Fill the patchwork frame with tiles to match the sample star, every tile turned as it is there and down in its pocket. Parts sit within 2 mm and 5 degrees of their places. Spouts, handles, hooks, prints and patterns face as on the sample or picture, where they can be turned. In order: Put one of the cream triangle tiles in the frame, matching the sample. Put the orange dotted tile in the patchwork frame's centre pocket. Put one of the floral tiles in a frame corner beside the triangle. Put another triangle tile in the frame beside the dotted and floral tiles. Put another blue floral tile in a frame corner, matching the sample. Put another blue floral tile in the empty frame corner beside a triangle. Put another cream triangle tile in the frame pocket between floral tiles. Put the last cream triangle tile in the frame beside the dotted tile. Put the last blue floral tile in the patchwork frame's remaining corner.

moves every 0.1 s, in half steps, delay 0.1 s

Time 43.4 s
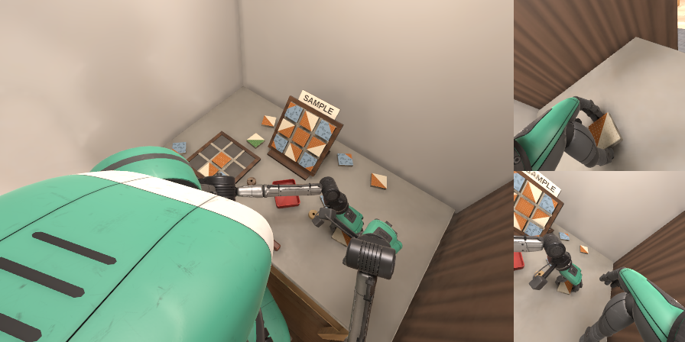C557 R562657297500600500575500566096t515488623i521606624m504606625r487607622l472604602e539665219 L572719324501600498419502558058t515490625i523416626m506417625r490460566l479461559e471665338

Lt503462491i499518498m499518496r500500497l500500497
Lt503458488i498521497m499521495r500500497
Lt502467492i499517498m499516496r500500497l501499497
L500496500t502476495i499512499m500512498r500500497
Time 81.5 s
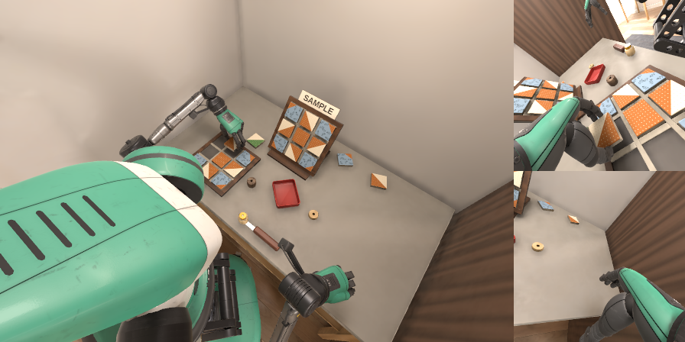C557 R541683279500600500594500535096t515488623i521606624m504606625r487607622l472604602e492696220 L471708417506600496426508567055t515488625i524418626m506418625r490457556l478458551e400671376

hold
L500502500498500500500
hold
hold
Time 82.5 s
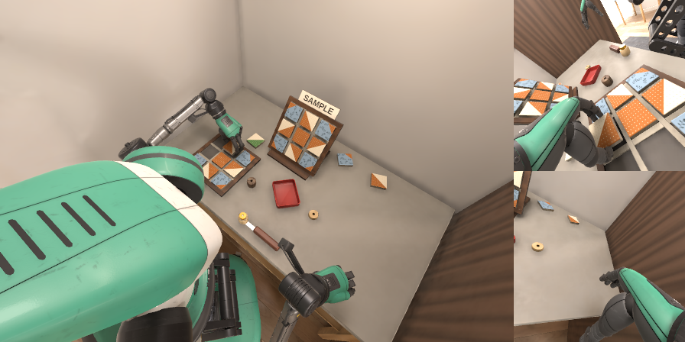C557 R541683279500600500594500535096t515488623i521606624m504606625r487607622l472604602e492696220 L471712417508600495426509567055t515488625i524418626m507418625r490457556l478458551e400672375

L500516500
L500512500
L500508500
hold
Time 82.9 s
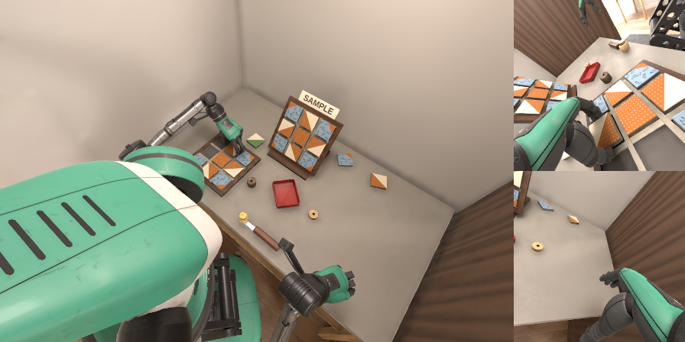C557 R541683279500600500594500535096t515488623i521606624m504606625r487607622l472604602e492696219 L471715417508600496426508566055t515488625i524418626m507418625r490457556l478458551e400673374

hold
Lt501489499
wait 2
L496500501
L494502501500500498500t501492499i500504499m500505499
Lt500497500i500501500m500502500
L497502503t500501500i500499500m500499500
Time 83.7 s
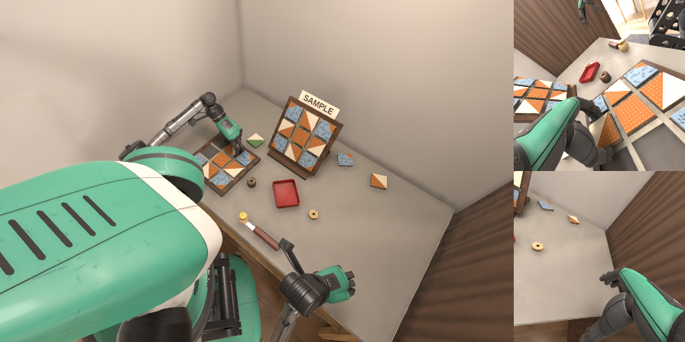C557 R541683279500600500594500535096t515488623i521606624m504606625r487607622l472604602e492696220 L471715417509600496426509567055t515488624i524417625m507418625r490457556l478458551e400673374

Lt500502500i500499500m500499500
L499500502t500502500i500499500m500499500
L500494500t500503500i500498500m500499500
L500486500t500503500m500498500
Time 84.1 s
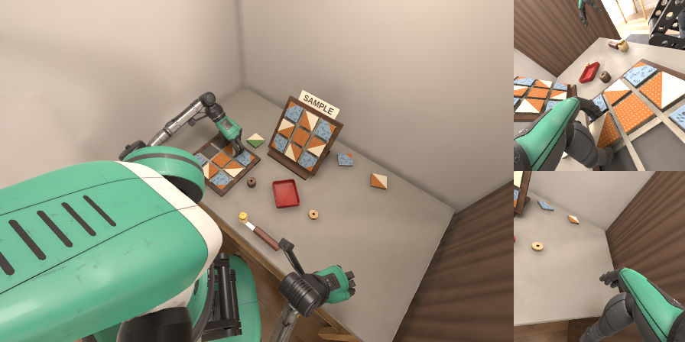C557 R542683279500600500594500535096t515488623i521606624m504606625r487607622l472604602e492696219 L470715417509600496426509566060t515490624i524415626m507415626r490457556l478458551e400673374

L498476500t500508500i500493500m500493500r500501502l501502502
L500472500i500495500r500503504l500501503
L500480498r500502506l501502505
Lr500501504l500501504
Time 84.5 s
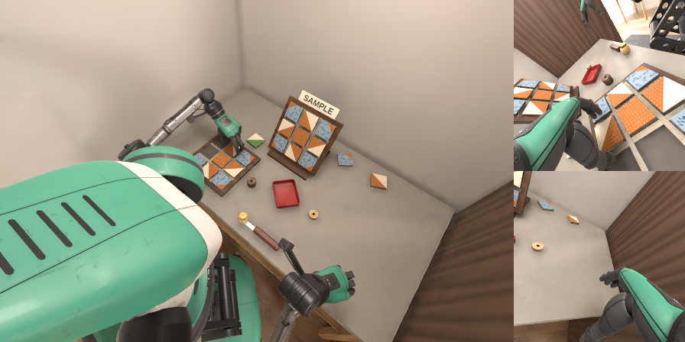C557 R541683279500600500594500535096t515488623i521606624m504606625r487607622l472604602e492696220 L470710417509600496426509566074t515497624i524409626m507409626r490460561l478460555e400672374

hold
Lr500500502l500500502
R501500498 L502500500r500500502
R501504489 L505492495r500500502l501500502
R503508479e500500467 L511484485r500500502
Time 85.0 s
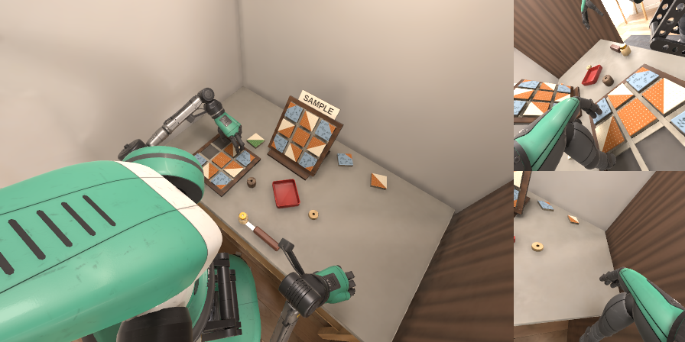C557 R542684279500600500594500535096t515488623i521606624m504606625r487607622l472604602e492696219 L471709417509600496426509566074t515498624i524409626m507408626r490460564l478461558e400672374

R507514461e498496443 L522482466500500502500e494496500
R513520443e481500433 L538482447501500504500
R514528424e460504430 L550484430501502504500
R514534414 L558488420501502504500
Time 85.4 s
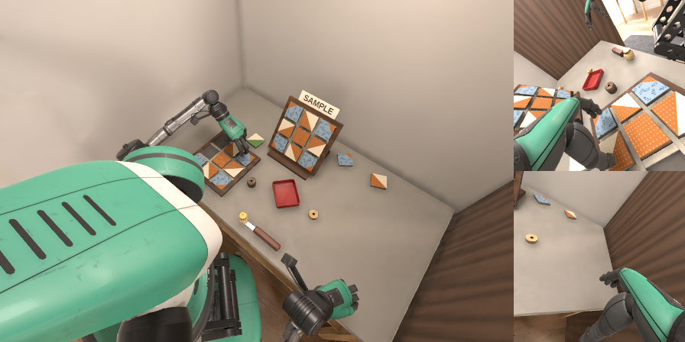C557 R544688268500600500594500535096t515488623i521606624m504606625r487607622l472604602e488696206 L478706407506600497426507567074t515498624i524409626m507408626r490460566l479461559e399672374

R515538410 L561490415501500504500
R517538409502498500500 L561490415
R517536411 L561490415500500502500
R516534416 L563490414501500504500
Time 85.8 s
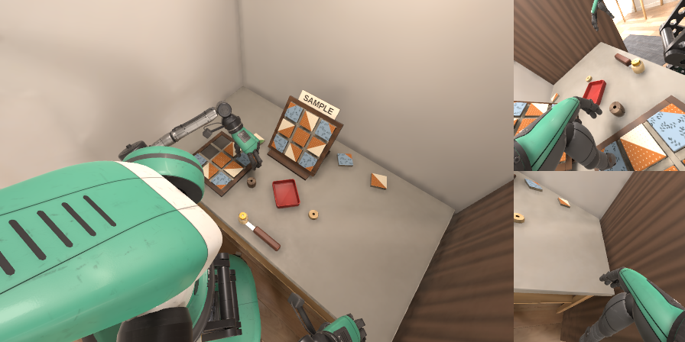C557 R547696249500600501593500536096t515488623i521606624m504606625r487607622l472604602e475695192 L491704389503600498426504567074t515498624i524409626m507408626r490460566l479461559e401673374

R515530426 L561492415501500504500
R512524441 L558492420500500502500
R508516459 L550492430500500502500
R504510474 L543494442e531488532
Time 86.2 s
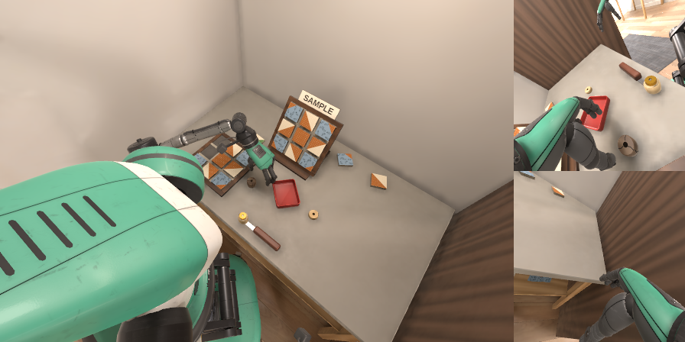C557 R549701236500600500593500536096t515488623i521606624m504606625r487607622l472604602e466693185 L503703373500600499426500567074t515498624i524409626m507408626r490460566l479461559e407673380

R501504487 L529496460500500500500e524490523
L518498475
L507498488500500500500
R500500500
